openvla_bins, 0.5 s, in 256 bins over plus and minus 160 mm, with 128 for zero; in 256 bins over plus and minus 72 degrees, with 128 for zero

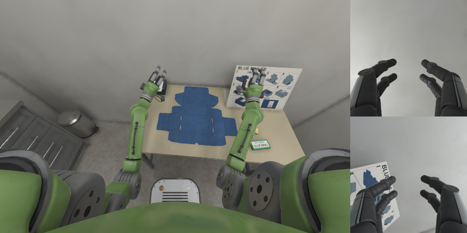R 423 -228 663, 22 -91 34, 3 -35 -94, 53, tips 18 -35 147, 18 34 147, -18 34 147, -18 -34 147. L -88 -237 660, 34 -88 33, -49 14 86, 53, tips 18 35 147, 18 -34 147, -18 -34 147, -18 34 147. Base. Head 0 57. Camera 1562, 0 -54 -84

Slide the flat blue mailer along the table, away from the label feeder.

100 154 201 79 167 89 107 128 128 128 128 128 128 128 128 128 128 128 128 133 157 205 99 88 157 107 128 128 128 128 128 128 128 128 128 128 128 128 128 128 128 128 128
